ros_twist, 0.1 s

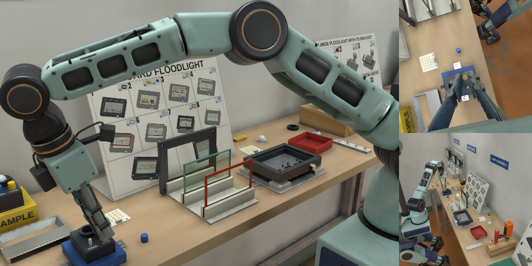R 355 460 78, 0 -32 -95, -100 1 0, 18. Base. Camera -226 703 483, 73 -59 -35, -63 -77 0

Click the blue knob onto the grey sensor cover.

twist: {linear: {x: 0.001, y: 0.001, z: 0.081}, angular: {x: 0.00, y: 0.00, z: 0.00}}
gripper: {position: 0.018}
cmd_vel: {linear: {x: 0.000, y: 0.000}, angular: {z: 0.00}}
